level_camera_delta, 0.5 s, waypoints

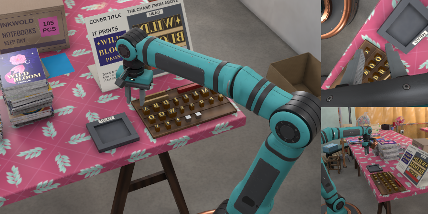R -90 1161 1340, -1 100 -1, -96 0 27, 35. Camera 1378, 0 66 75, 100 1 0

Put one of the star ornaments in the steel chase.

R561548548501551499500
